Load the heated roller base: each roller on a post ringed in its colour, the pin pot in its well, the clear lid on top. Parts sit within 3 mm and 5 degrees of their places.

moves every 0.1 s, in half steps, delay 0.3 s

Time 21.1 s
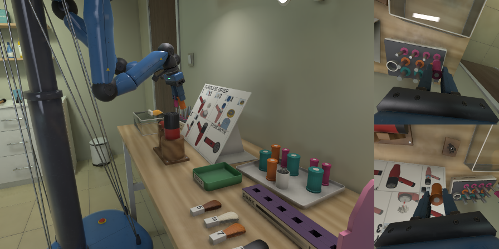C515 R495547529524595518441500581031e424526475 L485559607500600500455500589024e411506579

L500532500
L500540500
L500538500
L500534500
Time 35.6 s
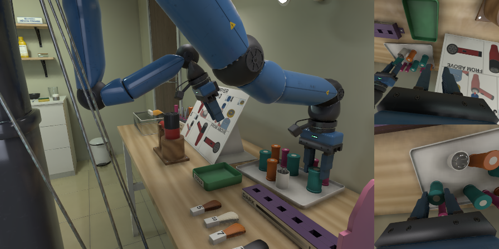C515 R593584399500600500455500589039e527503362 L529552443543590505475507596030e429526431

R450432462504506493500 L522472469501496504500
R441436454507508490500 L539490468500496506500
R437446450507510487500 L566500478500494506500
R433454448506510489500 L589502489500492506500
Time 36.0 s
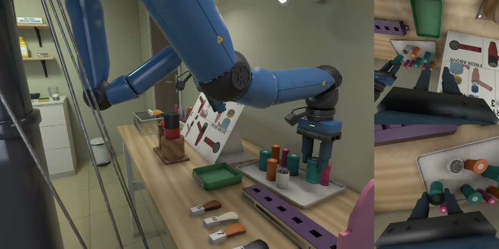C515 R589574396503600501456501590039e518511356 L531543440542590505473507596036e434526432

R431460447507508490500 L598504497500492508500
R431464447508508489500 L599510502500492508500
R430464446507510487500 L589530503499492507500
R429464444506510489500 L575554503500492506500
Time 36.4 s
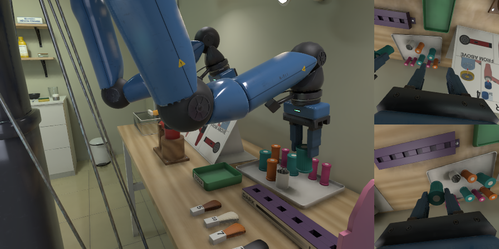C515 R577562387511599505462500592039e500521346 L542542435539592507469505595051e451525432

R430466448506508489500 L554576502501490507500
R439470454506506491500 L535592501501492507500
R456478465503504494500 L520596503500492506500
R471486478 L509588503499492504500
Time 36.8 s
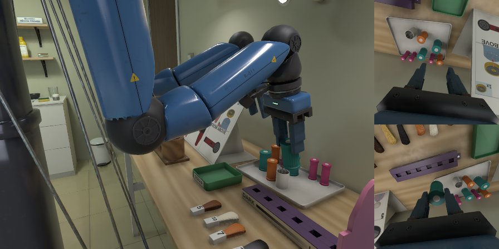C515 R560552374522597510469497595039e480526335 L565549435531594510462503592051e470519431

R487494490 L503568503500496503500
R497498497 L501546501
L499522499
L497506500
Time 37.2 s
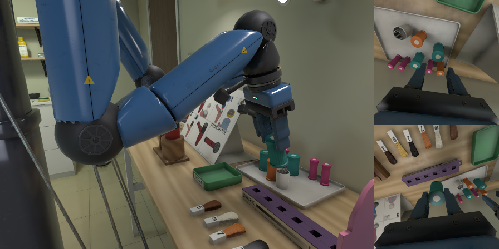C515 R549547366527595512472496596039e468526329 L570569435525596512456500590051e475516431

hold
hold
L497508500
L497520500
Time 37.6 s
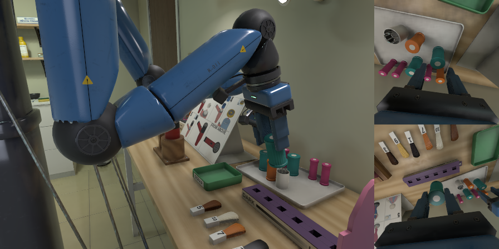C515 R549547366527596512472496596039e468526329 L570575435525596513455500589051e476516431

L497536500
L500542500500500500484
L500530500
L500514500
